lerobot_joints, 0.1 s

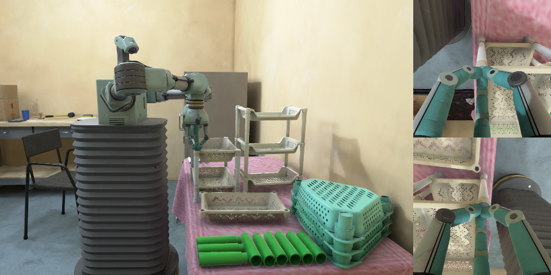R joints 120 68 -117 124 -113 103 44, 381 -341 225, 2 0 -100, -92 40 -2, 0, tips 0 -8 146, 3 2 144, -9 2 147. L joints 91 3 -81 110 -128 122 102, 353 -66 226, 1 0 -100, 80 59 0, 0, tips 0 8 146, 6 -3 145, -6 -3 145. Torso joints 312. Base. Camera 410 -1449 459, 1 98 -17, 100 -1 1
{"right_j1.pos": 120.3, "right_j2.pos": 67.7, "right_j3.pos": -116.7, "right_j4.pos": 123.6, "right_j5.pos": -112.5, "right_j6.pos": 102.6, "right_j7.pos": 44.2, "right_grip.pos": 0, "right_thumb_x.pos": 0.0, "right_thumb_y.pos": -8.3, "right_thumb_z.pos": 145.6, "right_index_x.pos": 2.7, "right_index_y.pos": 2.4, "right_index_z.pos": 143.6, "right_middle_x.pos": -8.6, "right_middle_y.pos": 2.5, "right_middle_z.pos": 146.7, "left_j1.pos": 91.2, "left_j2.pos": 2.8, "left_j3.pos": -80.7, "left_j4.pos": 109.7, "left_j5.pos": -128.1, "left_j6.pos": 121.9, "left_j7.pos": 101.7, "left_grip.pos": 0, "left_thumb_x.pos": 0.0, "left_thumb_y.pos": 7.6, "left_thumb_z.pos": 146.0, "left_index_x.pos": 5.6, "left_index_y.pos": -3.2, "left_index_z.pos": 144.7, "left_middle_x.pos": -5.5, "left_middle_y.pos": -3.1, "left_middle_z.pos": 144.7, "t1.pos": 312.2, "forward.pos": 0.0, "left.pos": 0.0, "turn_left.pos": 0.0}

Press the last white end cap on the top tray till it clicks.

{"right_j1.pos": 121.3, "right_j2.pos": 67.6, "right_j3.pos": -116.5, "right_j4.pos": 123.0, "right_j5.pos": -111.8, "right_j6.pos": 104.2, "right_j7.pos": 42.9, "right_grip.pos": 0, "right_thumb_x.pos": 0.0, "right_thumb_y.pos": -1.4, "right_thumb_z.pos": 143.6, "right_index_x.pos": -3.3, "right_index_y.pos": -1.6, "right_index_z.pos": 142.6, "right_middle_x.pos": 1.4, "right_middle_y.pos": -1.5, "right_middle_z.pos": 142.7, "left_j1.pos": 91.8, "left_j2.pos": 2.7, "left_j3.pos": -80.5, "left_j4.pos": 109.5, "left_j5.pos": -127.2, "left_j6.pos": 122.3, "left_j7.pos": 101.4, "left_grip.pos": 0, "left_thumb_x.pos": 0.0, "left_thumb_y.pos": 0.6, "left_thumb_z.pos": 144.0, "left_index_x.pos": -1.3, "left_index_y.pos": 0.5, "left_index_z.pos": 142.8, "left_middle_x.pos": 1.5, "left_middle_y.pos": 0.9, "left_middle_z.pos": 142.7, "t1.pos": 311.1, "forward.pos": 0.1, "left.pos": 0.0, "turn_left.pos": 0.0}
